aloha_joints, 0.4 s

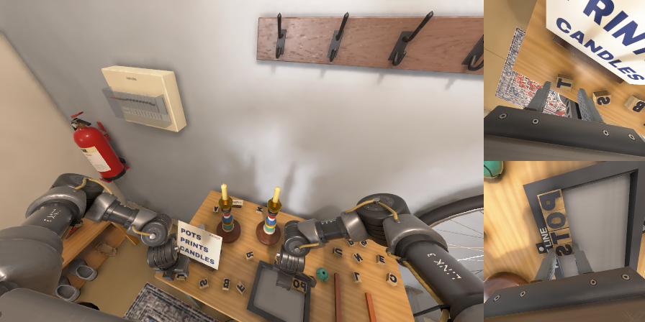R joints 69 8 -125 97 -54 -25 -84, 361 -103 32, 0 -1 -100, -99 16 0, 33. L joints 64 46 -122 118 -48 -38 -19, 290 303 55, 0 0 -100, 15 -99 1, 52. Torso joints 933. Base. Camera 133 17 823, 75 15 -65, 19 -98 0
[1.110, 0.801, -2.134, 2.057, -0.842, -0.672, -0.337, 0.47, 1.197, 0.146, -2.190, 1.689, -0.947, -0.443, -1.461, 0.30, 0.933, 0.000, 0.000, 0.000]

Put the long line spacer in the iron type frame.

[1.110, 0.802, -2.134, 2.058, -0.842, -0.673, -0.336, 0.47, 1.197, 0.146, -2.190, 1.689, -0.946, -0.445, -1.461, 0.43, 0.933, 0.000, 0.000, 0.000]
